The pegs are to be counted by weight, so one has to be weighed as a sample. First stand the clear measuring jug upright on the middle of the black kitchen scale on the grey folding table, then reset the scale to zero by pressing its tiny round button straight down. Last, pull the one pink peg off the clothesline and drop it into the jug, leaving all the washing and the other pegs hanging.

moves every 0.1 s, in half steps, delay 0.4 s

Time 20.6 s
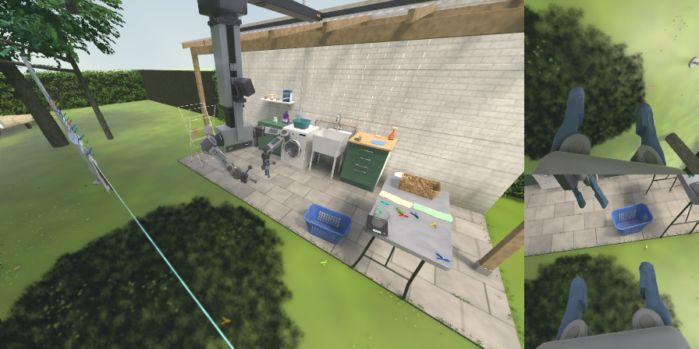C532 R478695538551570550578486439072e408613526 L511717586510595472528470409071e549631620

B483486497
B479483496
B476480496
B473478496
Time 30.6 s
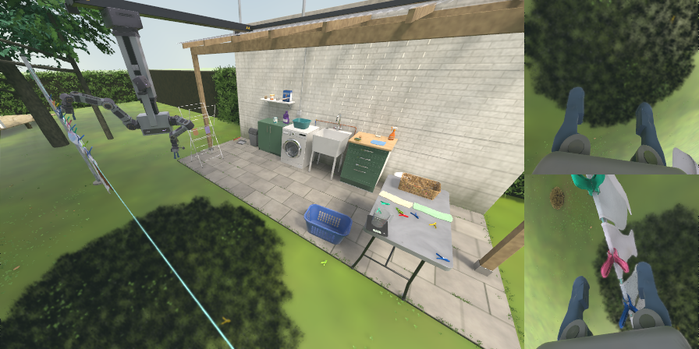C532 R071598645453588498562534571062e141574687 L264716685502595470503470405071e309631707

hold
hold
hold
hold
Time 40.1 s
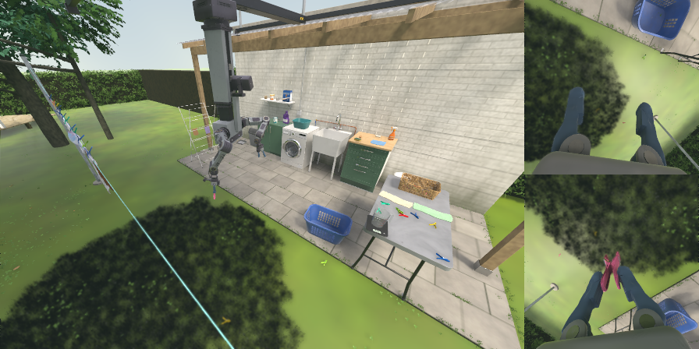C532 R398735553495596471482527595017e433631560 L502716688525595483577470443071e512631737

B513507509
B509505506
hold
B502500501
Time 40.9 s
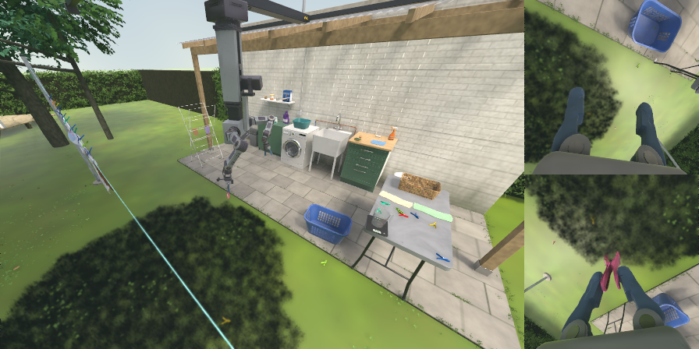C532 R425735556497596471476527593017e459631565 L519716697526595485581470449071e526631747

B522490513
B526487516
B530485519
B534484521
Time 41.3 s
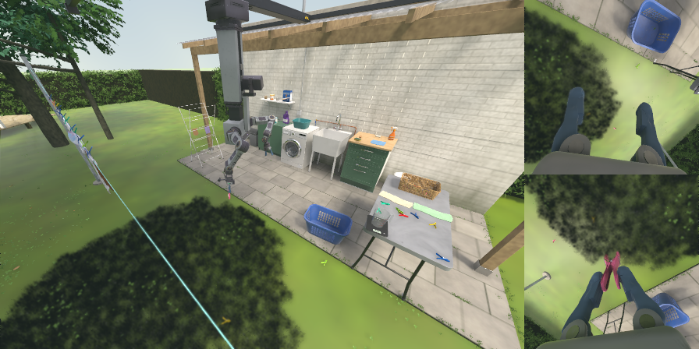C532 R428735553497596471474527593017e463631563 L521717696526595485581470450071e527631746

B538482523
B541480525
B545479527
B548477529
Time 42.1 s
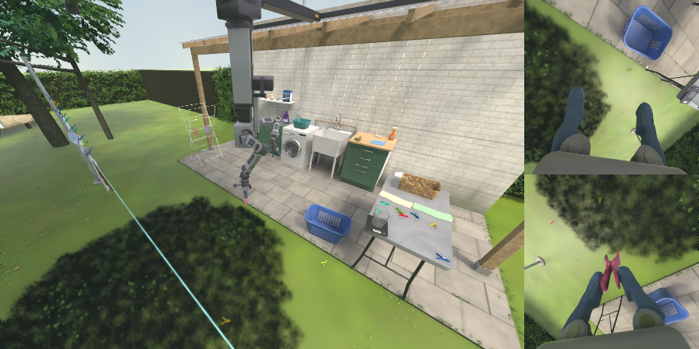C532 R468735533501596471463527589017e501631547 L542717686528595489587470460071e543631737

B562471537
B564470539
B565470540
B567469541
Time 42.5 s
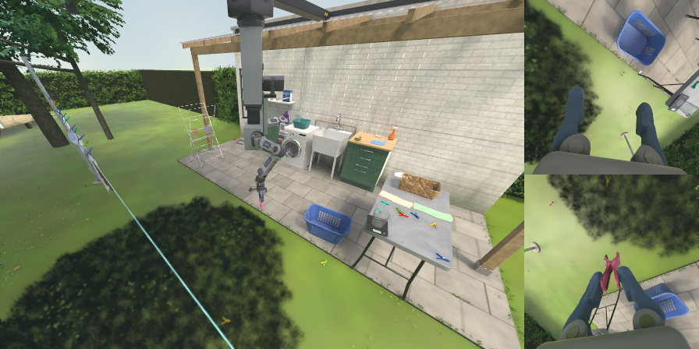C532 R502735521503596471455527585017e533631538 L561716680529595491590470469071e556631731

B568469541
B569469542
B569469542
B569468542
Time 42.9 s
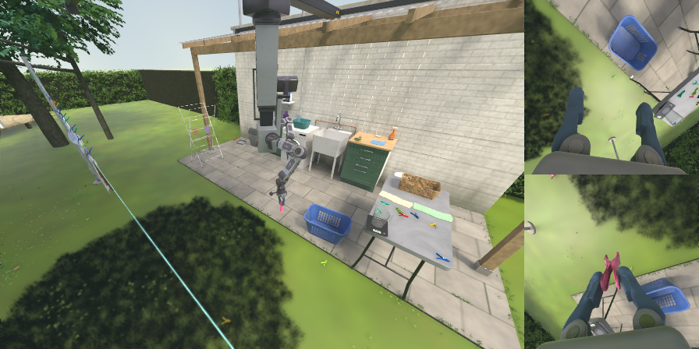C532 R548735509507596472444527578017e583631529 L586716674530595495593470481071e577631723

B569468542
B569468542
B569469542
B568469541
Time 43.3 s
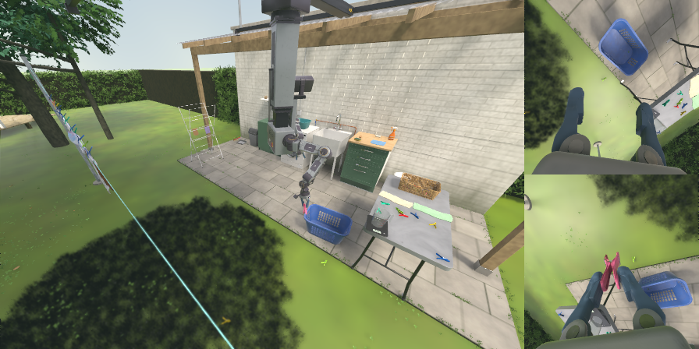C532 R588735504510596473436527572017e615631528 L608716673530595498595470491071e591631721

B566469541
B565470540
B563471538
B561472537
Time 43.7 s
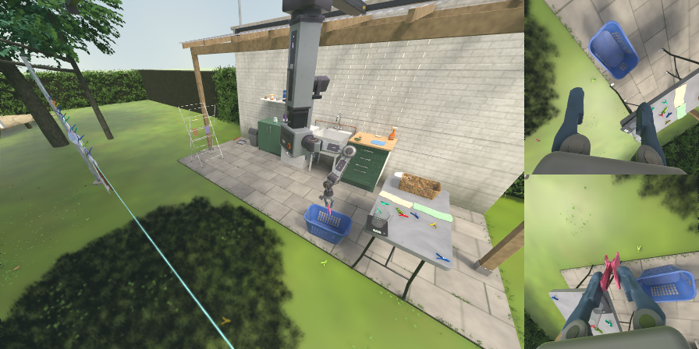C532 R634734504514596474427527563017e658631531 L633716674530595502595470503071e610631719

B558473536
B556474534
B553475532
B551476531
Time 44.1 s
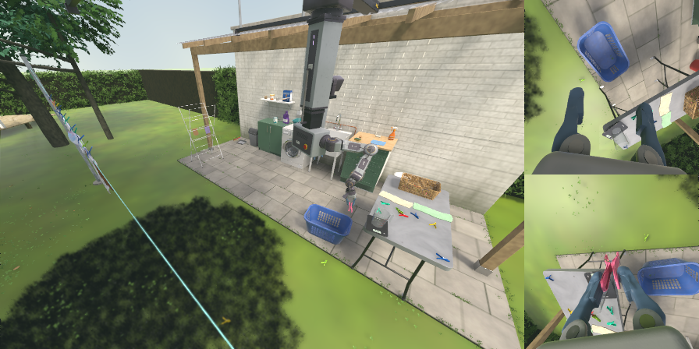C532 R683735510517596476420527553017e707631541 L659716678529595506594470516071e632631720

B547478529
B544479527
B540481524
B536482522
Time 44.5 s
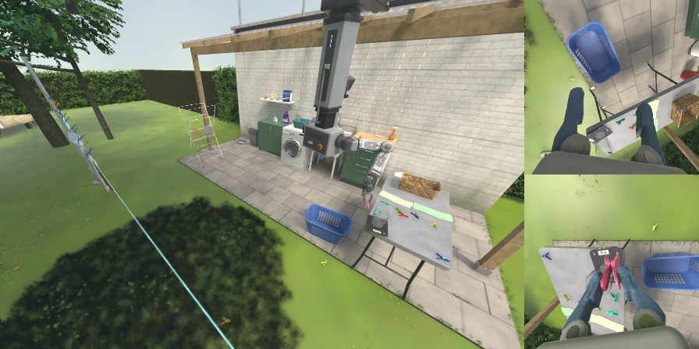C532 R714735517519596478415527546017e731631549 L675716683529595509592470524071e643631722

B532484520
B528486518
B524489515
B520491512
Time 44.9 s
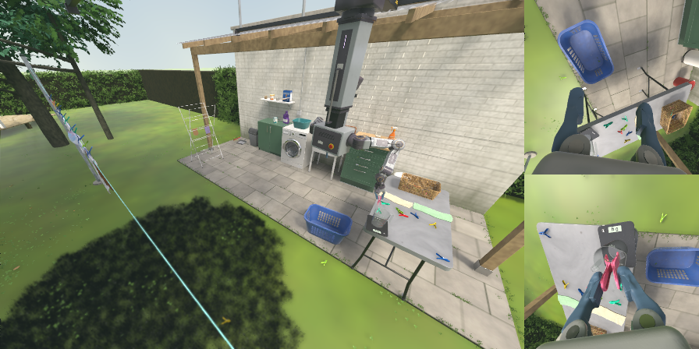C532 R743734527521596479412527539017e757631560 L691716688528595511590470532071e655631725

B516492509
B511494507
B506497504
hold
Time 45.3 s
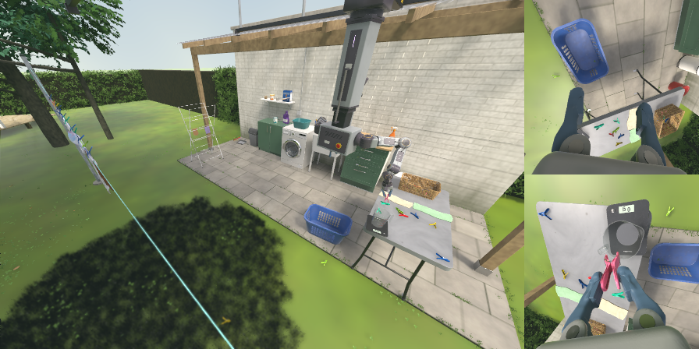C532 R761734534522596481410527534017e774631568 L700716693527595513588470536071e663631728

hold
hold
hold
R500502498
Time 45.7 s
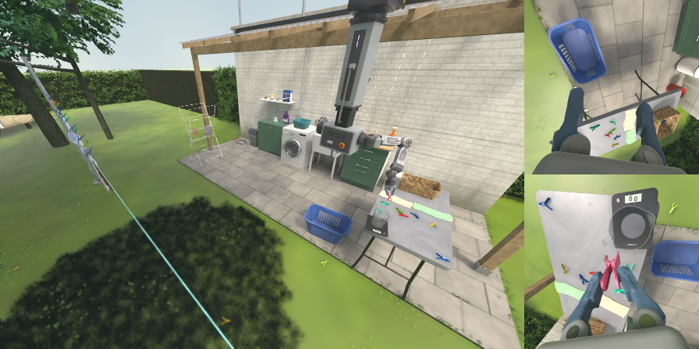C532 R769735538522596481409527532017e780631572 L704716695527595513587470538071e666631729

R496518491
R492540482
R486566472
R482586463
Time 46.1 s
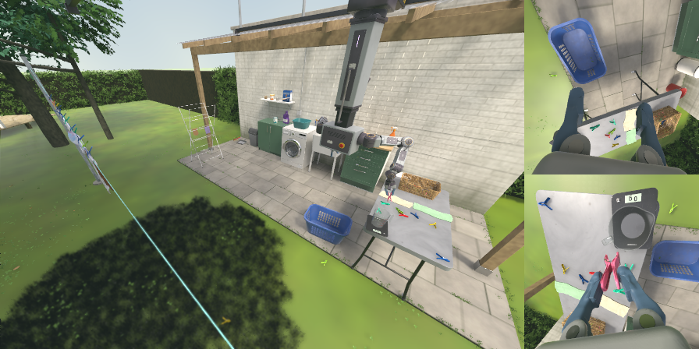C532 R768735538522596481409527532017e780631572 L704716695527595513587470538071e666631729

R482598463
R483602466
R487602475
R491600484
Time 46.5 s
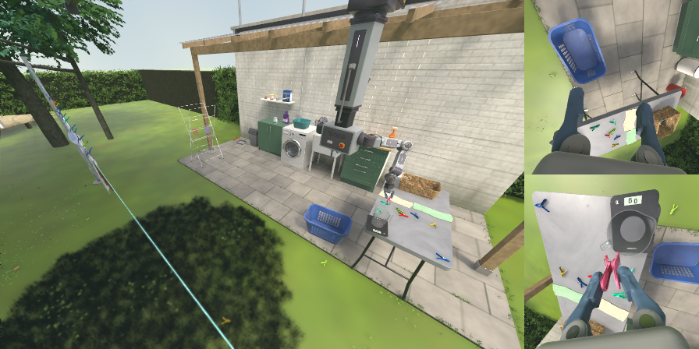C532 R767745533522596481409527532017e778640566 L704716695527595513587470538071e666631729

R494598490
R495596497
R496588499
R496578501
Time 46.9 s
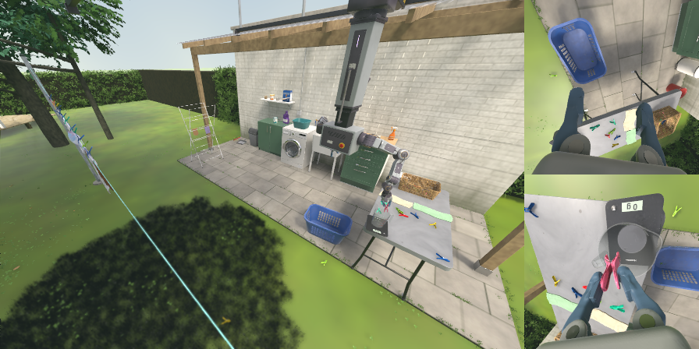C532 R765760529523596481409528532017e774652561 L704716695527595513587470538071e666631729

R498564502
R498552502
R498532502
hold
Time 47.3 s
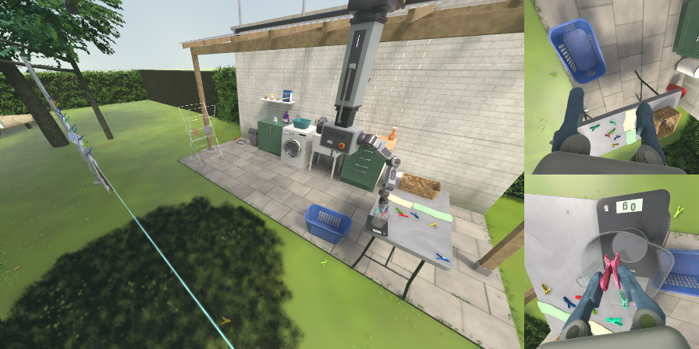C532 R764777528522596481409527532017e766668563 L704716695527595513587470538071e666631729

hold
hold
hold
R500500500500500500536
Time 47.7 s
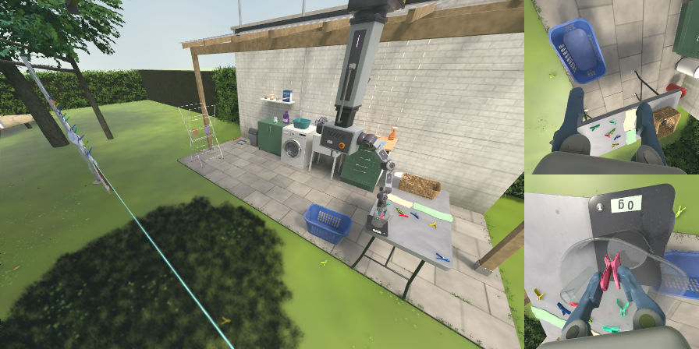C532 R764785528522596481409527532017e759677563 L704716695527595513587470538071e666631729

hold
hold
hold
hold
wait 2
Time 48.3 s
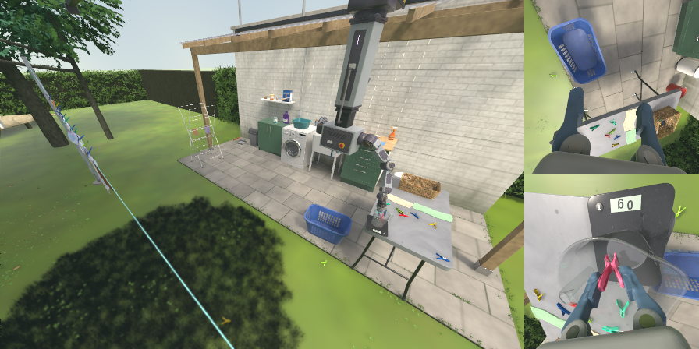C532 R764785528522596481409527532031e758677563 L704716695527595513587470538071e666631729

hold
R502488500
R502466498
R502438498e549444492
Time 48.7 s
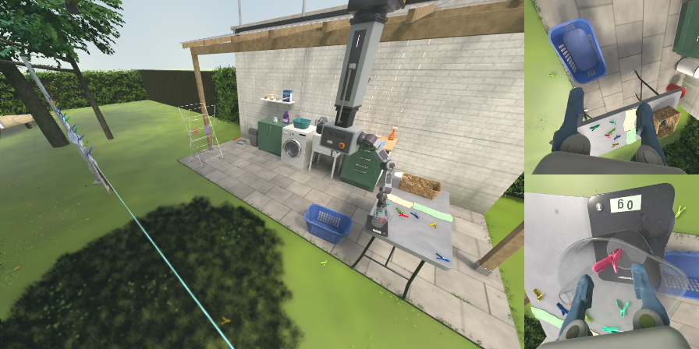C532 R764785528522596481409527532053e758677563 L704716695527595513587470538071e666631729

R502412498e560418487
R500392498500500500519
R500382500
R498386500
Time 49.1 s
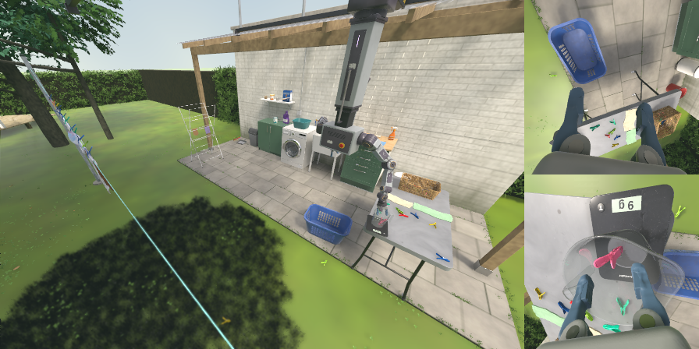C532 R764782528522596481409527532053e760675564 L704716695527595513587470538071e666631729

R498398500
R498416500
R498434500
R500456500
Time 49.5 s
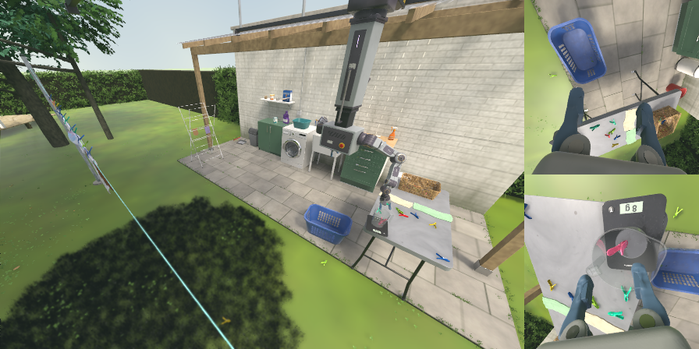C532 R764761528522596481409528531059e773655561 L704716695527595513587470538071e666631729

hold
hold
hold
hold
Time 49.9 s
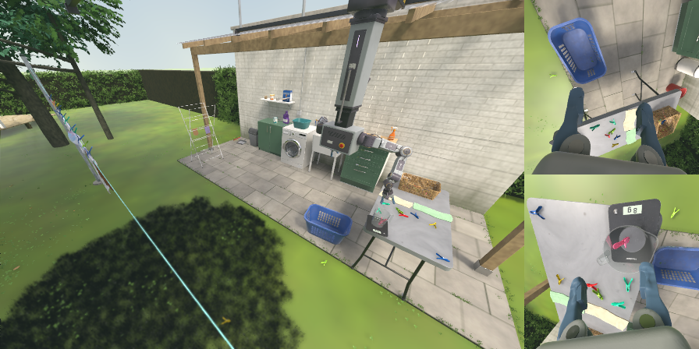C532 R764749528522596481409527532072e776644560 L704716695527595513587470538071e666631729

hold
hold
R500498500
hold
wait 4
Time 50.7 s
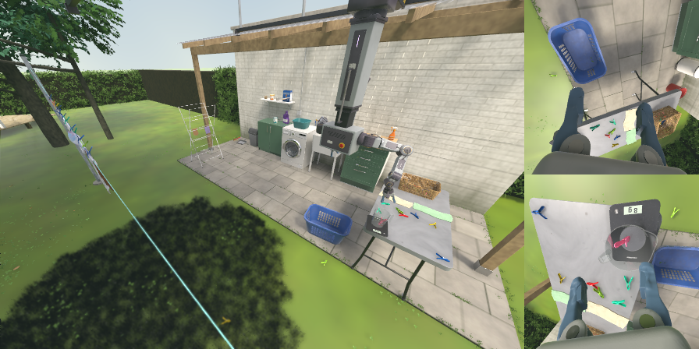C532 R764748528522596481409527532072e776644560 L704716695527595513587470538071e666631729

hold
hold
hold
hold
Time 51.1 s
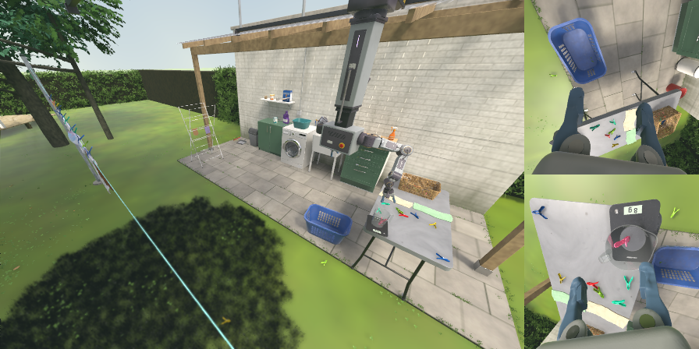C532 R764747528522596481409527532072e776643560 L704716695527595513587470538071e666631729

hold
hold
hold
hold
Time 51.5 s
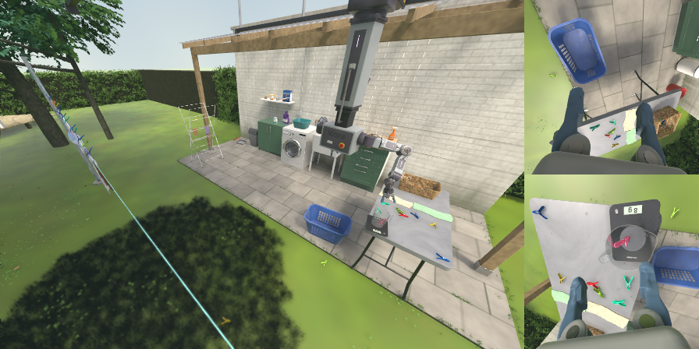C532 R764747528522596481409527532072e776643560 L704716695527595513587470538071e666631729

done
